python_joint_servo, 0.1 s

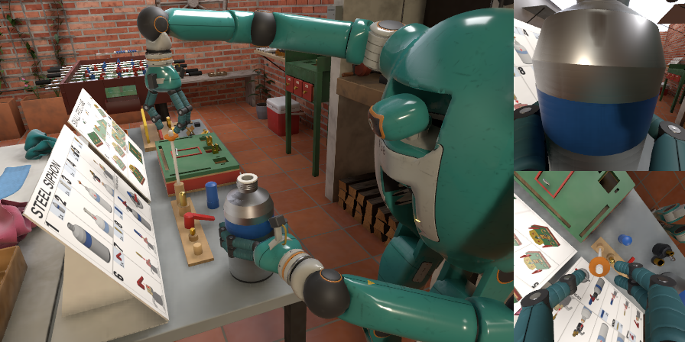R joints 96 60 -73 65 96 -95 -116, 580 -315 235, 1 -1 -100, -79 61 -1, 41, tips 0 -29 145, 12 29 146, -12 29 146. L joints 24 20 -22 93 -75 44 -168, 466 -27 96, 31 -95 0, -95 -31 0, 73, tips 0 45 145, 12 -45 146, -12 -45 146. Torso joints 478. Base. Camera 592 561 501, -23 -87 -43, -96 28 -4
right.servo_j([1.667, 1.043, -1.270, 1.128, 1.674, -1.662, -2.030])
right.gripper.move(0.041)
right.move_thumb(0.000, -0.029, 0.145)
right.move_index(0.012, 0.029, 0.146)
right.move_middle(-0.012, 0.029, 0.146)
left.servo_j([0.411, 0.343, -0.381, 1.626, -1.307, 0.765, -2.939])
left.gripper.move(0.073)
left.move_thumb(0.000, 0.045, 0.145)
left.move_index(0.012, -0.045, 0.146)
left.move_middle(-0.012, -0.045, 0.146)
torso.move(0.478)
base.move(0.000, 0.000, 0.000)

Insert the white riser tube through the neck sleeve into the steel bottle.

right.servo_j([1.642, 1.041, -1.282, 1.141, 1.670, -1.627, -2.024])
right.gripper.move(0.038)
right.move_thumb(0.000, -0.028, 0.145)
right.move_index(0.012, 0.027, 0.146)
right.move_middle(-0.012, 0.027, 0.146)
left.servo_j([0.411, 0.343, -0.381, 1.623, -1.306, 0.766, -2.936])
left.gripper.move(0.058)
left.move_thumb(0.000, 0.019, 0.141)
left.move_index(0.012, -0.020, 0.143)
left.move_middle(-0.012, -0.020, 0.143)
